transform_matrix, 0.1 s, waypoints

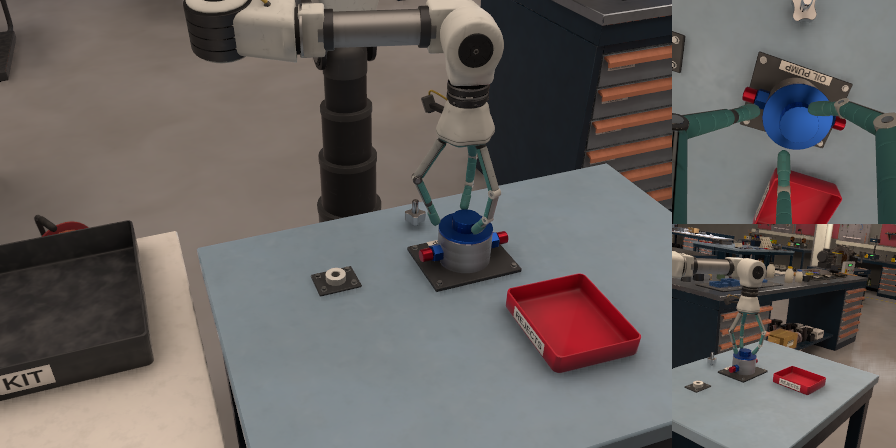R 594 -40 98, 0 1 -100, 26 97 1, 62, tips 0 -37 199, 34 17 199, -32 18 200. Camera 1407 -541 730, -78 28 -56, 36 93 -4
matrix: -0.966 0.260 -0.002 0.594 0.260 0.966 0.008 -0.040 0.004 0.007 -1.000 0.098; gripper: 0.062; thumb: 0.000 -0.037 0.199; index: 0.034 0.017 0.199; middle: -0.032 0.018 0.200

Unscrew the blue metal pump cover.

matrix: -0.475 0.880 0.004 0.595 0.880 0.475 0.008 -0.040 0.005 0.008 -1.000 0.096; thumb: 0.000 -0.036 0.199; index: 0.031 0.019 0.199
